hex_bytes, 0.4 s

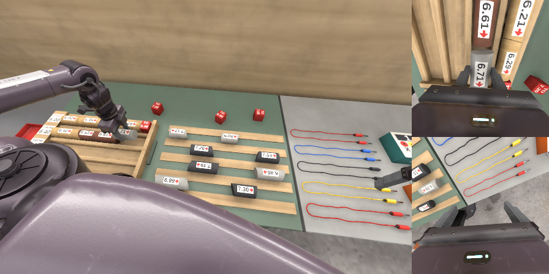R 487 393 89, 0 100 0, 90 0 -44, 110. L -353 564 385, 0 100 0, 11 0 99, 47. Base. Head 26 57. Camera 651, 0 84 54, 100 0 0

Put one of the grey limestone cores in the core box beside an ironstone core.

800800800800800800000811807989800800800BA4800800800800800
